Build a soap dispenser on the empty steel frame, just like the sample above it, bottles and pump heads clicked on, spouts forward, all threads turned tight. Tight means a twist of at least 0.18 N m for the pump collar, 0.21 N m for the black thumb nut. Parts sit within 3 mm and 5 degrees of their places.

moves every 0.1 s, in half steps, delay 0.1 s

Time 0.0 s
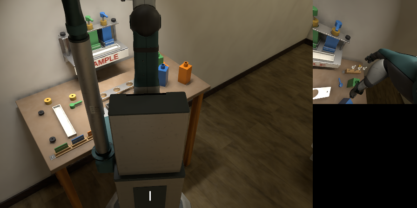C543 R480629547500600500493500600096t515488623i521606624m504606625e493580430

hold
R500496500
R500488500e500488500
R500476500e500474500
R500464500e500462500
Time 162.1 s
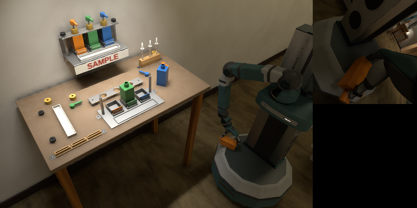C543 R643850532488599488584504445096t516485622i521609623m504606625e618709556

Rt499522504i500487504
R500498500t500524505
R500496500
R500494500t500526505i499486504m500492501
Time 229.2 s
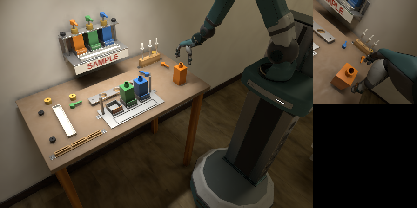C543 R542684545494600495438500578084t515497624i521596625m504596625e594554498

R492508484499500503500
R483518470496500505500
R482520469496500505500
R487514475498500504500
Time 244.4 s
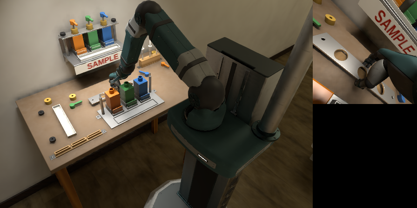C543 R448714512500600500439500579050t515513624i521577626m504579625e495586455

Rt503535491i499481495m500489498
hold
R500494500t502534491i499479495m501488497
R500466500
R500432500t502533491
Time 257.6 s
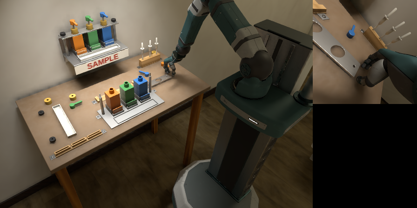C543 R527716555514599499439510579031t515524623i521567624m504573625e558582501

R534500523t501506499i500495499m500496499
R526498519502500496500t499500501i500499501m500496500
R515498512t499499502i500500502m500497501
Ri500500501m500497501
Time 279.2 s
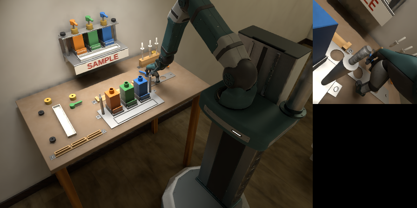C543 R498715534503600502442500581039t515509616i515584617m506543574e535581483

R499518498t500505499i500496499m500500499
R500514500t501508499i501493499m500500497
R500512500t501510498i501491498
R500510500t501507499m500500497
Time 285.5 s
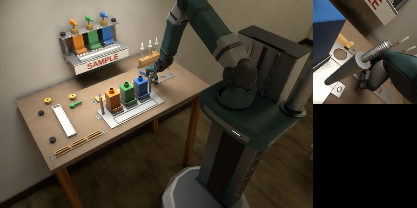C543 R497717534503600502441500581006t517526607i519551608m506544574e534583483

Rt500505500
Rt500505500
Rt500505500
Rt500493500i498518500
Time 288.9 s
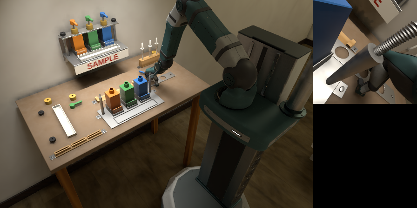C543 R497720534503600502441500581034t515513611i515581611m506544574e533585484

R500504500
R502504499503500501500
R500502500
R500502500500500500500
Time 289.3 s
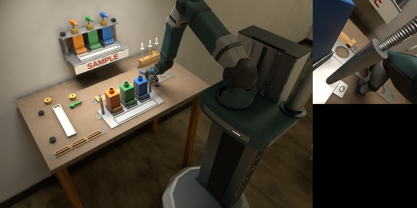C543 R497720534503600504441498580034t515513610i515581611m506544574e533586485

hold
Rt501504496i501495496
hold
Rt501504497
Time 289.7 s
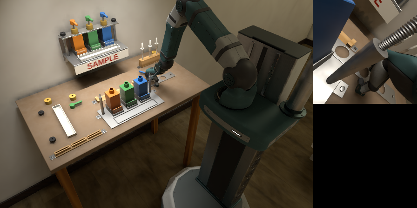C543 R497721534503600504441499580031t516515608i516578609m506544574e533586485

R499502498t500500501i500501500
Rt500502501i500498501m500500498
Ri500497500m500500497
Rt501504499i501496499m500500497
Rm500500497
R500502500m500500497
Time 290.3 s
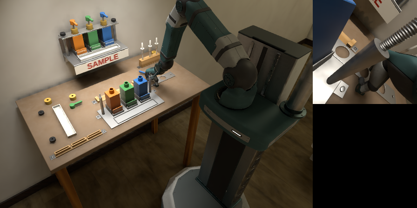C543 R497721534503600504441498580029t516516607i516577608m506544571e533586485

Ri500497499m500500497
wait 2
R500498500
R500494500
R501490502t501505499i501495499m500500499
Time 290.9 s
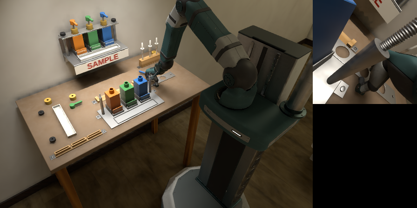C543 R497721534503600504441499580029t516516607i516577608m506544568e533586485

R501486502
R499484503t500506498i501495499m500500497
R498486501t500505499i501496499
R500488500t500501500i500496501m500500507
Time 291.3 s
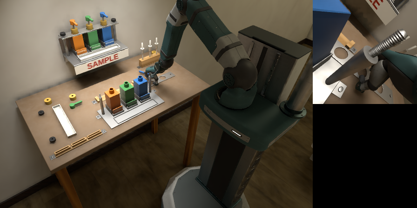C543 R497718534503600504441498580022t517521606i517572607m506544567e533584484

R500490500t500500501i500496501
R500494500t500502501i500496501
Rt501503500i501495500
Rt501504500i501495500m500500501
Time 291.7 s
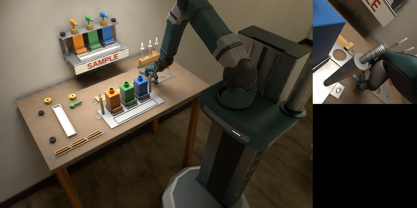C543 R497716534503600504441498580017t517524607i517567607m506544573e534582483

Rt501504500i501495500
Ri500495500
Rt500503500i500495500
Rt500503500i500495500
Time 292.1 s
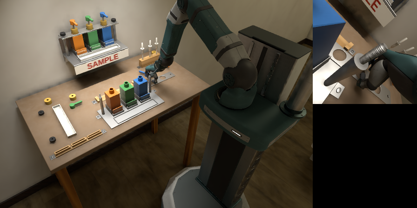C543 R497716534503600504441498580009t518528607i518561608m506543574e534582483

Rt500504500i501495500
Rt500504500i501495500
Rt500504500i500495500
Rt500504500i500495500
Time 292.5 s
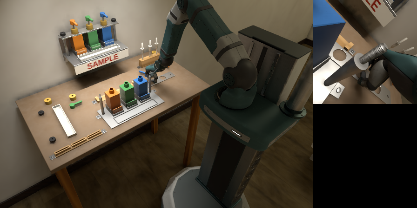C543 R497716534503600504441498580002t517533607i519556608m506543574e534582483

Rt500504500
R500496500t500504500
R500480500t500504500
R500468500t500505500
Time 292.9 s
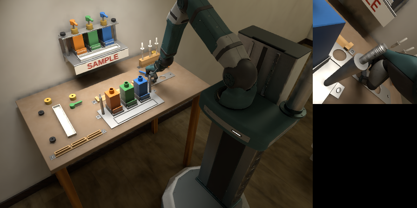C543 R497716534503600504441498580000t518537607i519551608m506543574e534582483

R500470500t500505499
R500478500t500502498i500498498
Rt501502498i501497498m500500497
hold
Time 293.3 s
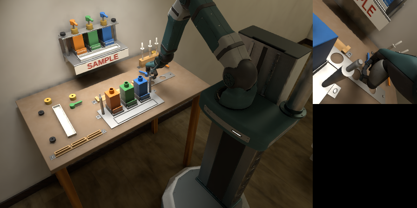C543 R497710534503600504441498580000t517540607i519552608m506543574e535577481

R500500500m500500497
Rm500500497
Rt500502499i500498500
Rt500498503i498505507m500499503
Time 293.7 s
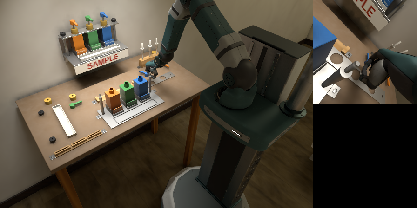C543 R497709534503600504441498580000t518540607i520551608m506544570e535577480

Rt500485513i498523517m499503524
Rt498463518i500541517m498524547
Rt497457513i500543508m496557549
Rt499467504i504529500m499558530
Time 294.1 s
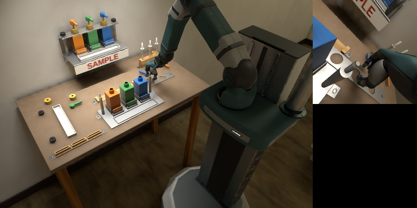C543 R497709534503600504441498580037t517516623i518583627m505553607e535577480

Rt500483499
Rt500491499m501517500
Rt499494499i501504499m500506500
hold
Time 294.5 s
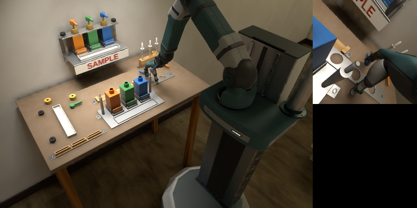C543 R497709534503600504441498580096t516490624i521603625m504605625e535577481

hold
hold
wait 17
Rt500517501i500484501m500488499
hold
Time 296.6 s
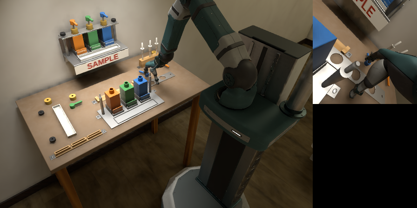C543 R497709534503600504441498580096t515488623i521605624m504606626e535577480

Rt500513501m500488500
Ri500497500
Rt500502500i500499500m500499500
Rt500501500m500497500
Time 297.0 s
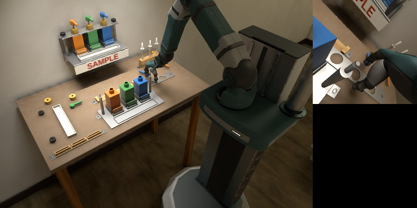C543 R497709534503600504441498580071t515505624i521589625m504592625e535577480

hold
B494500500
B484500500
B472500500
B461500500
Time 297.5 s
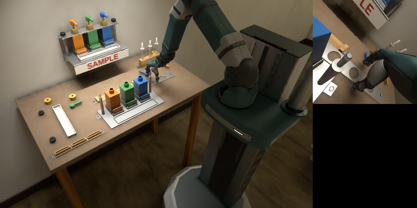C543 R500709537503600504441498580070t515505624i521589625m504590625e538577482

B452500500
B445500499
B439500499
B435500499
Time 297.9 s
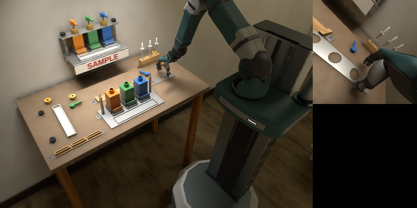C543 R517709550503600504441498580070t515505624i521589625m504590625e553577494

B434500500
B434500500
B437500500
B442500499
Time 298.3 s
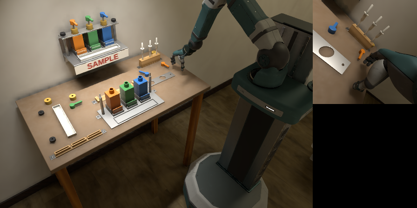C543 R540709568503600504441498581070t515505624i521589625m504590625e576577512

B449500499
B457500500
B467500500
B478500500
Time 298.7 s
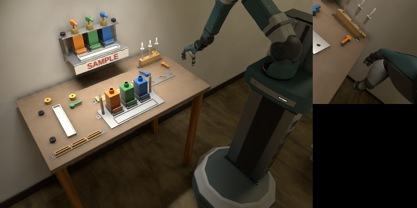C543 R557709581503600504441498581070t515505624i521589625m504590625e594577526

B490500500
hold
hold
hold
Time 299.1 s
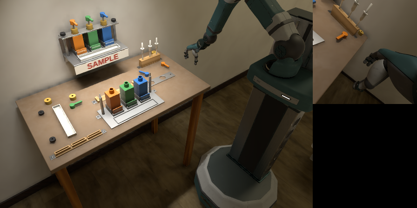C543 R560709583503600504441498581070t515505624i521589625m504590625e598577529

hold
R480488487500496500500
R454480472498490501500
R433486458497486499500
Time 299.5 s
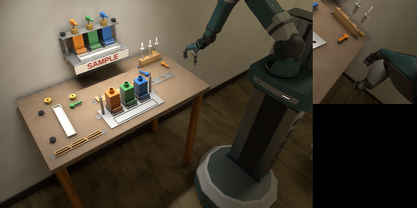C543 R557708581502600504439498579070t515505624i521589625m504590625e598576528

R421496446497482499500
R415502438497480499500
R415502433497482499500
R419502429496482500500
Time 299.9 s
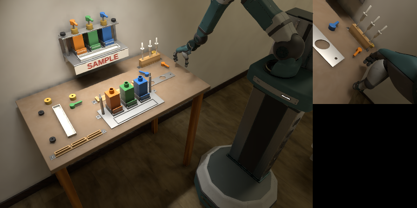C543 R540707570503600502429501571070t515505624i521589625m504590625e590576522

R421504425497482499500
R424504423497482499500
R427502419497482499500
R430502417497482499500
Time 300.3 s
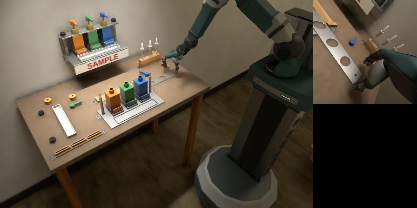C543 R524708554503600500420502560070t515505624i521589625m504590625e582577515

R433502414497482499500
R438502414497482499500
R444504417498484501500
R460510433498488501500
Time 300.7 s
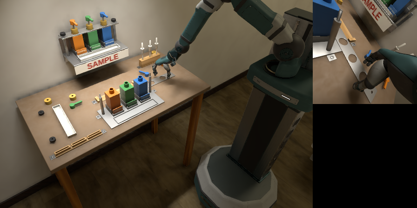C543 R510708537504600499413504548070t515505624i521589625m504590625e575578506

R474516455497492499500
R488518477
R496514493500498500500
R499508498
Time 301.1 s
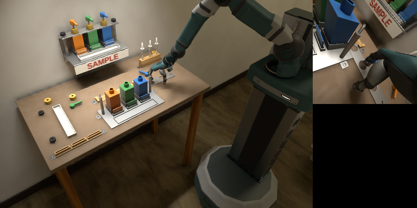C543 R506712529504600498410505544070t515505624i521589625m504590625e571581501

R499504498
hold
hold
R502500499
hold
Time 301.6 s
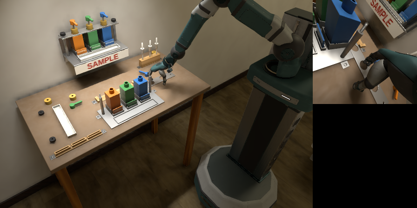C543 R506713529504600498410505544070t515505624i521589625m504590625e570582502

hold
hold
R500514500
R503526501
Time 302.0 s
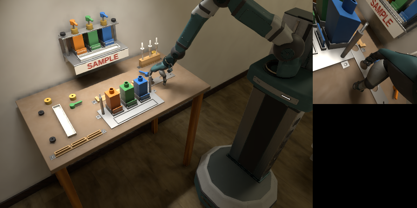C543 R506713529504600498410505544070t515505624i521589625m504590625e570582501

R506522501
R512510504501502502500
R525502513501504502500
R536502522500508500500
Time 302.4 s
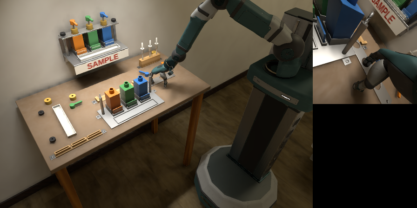C543 R508717529504600498410504544070t515505624i521589625m504590625e569585503

R544502531499510498500m500499500
R549500535499512498500
R550500537500512500500
R548502538500512500500m499498500
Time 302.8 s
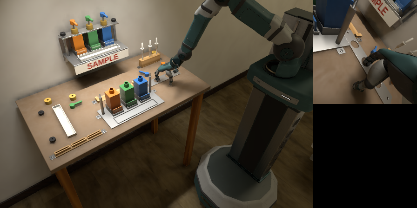C543 R517717535504600498414504551070t515505624i521589625m505590625e572583506

R549502540500512500500
R549500540499512498500
R551500539499512498500
R549502540500512500500
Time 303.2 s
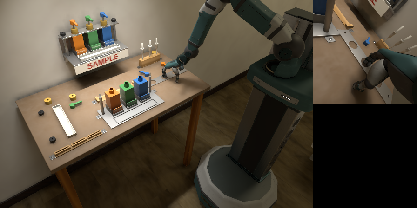C543 R527717543503600497419504558069t515505625i521589625m504589625e576581511

R549500540500512500500m499500501
R549500540499512498500
R551502539499514498500
R552502540500514500500
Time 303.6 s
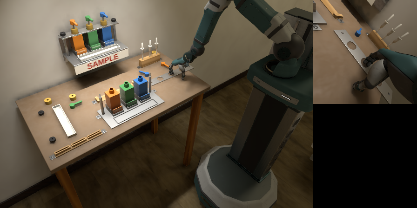C543 R537716551503600497425504566070t515505625i521589625m504589626e581580516

R550502541500514500500
R549502540499512498500
R542502532499510498500
R533502526500508500500
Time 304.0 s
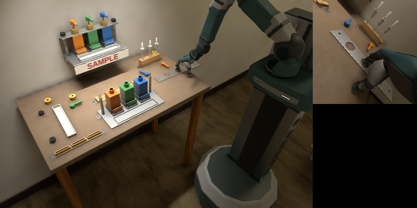C543 R547716559503600497431504573069t515505625i521589625m504589626e587579522

R526502522500508500500
R520502516
R513502509m500501500
hold
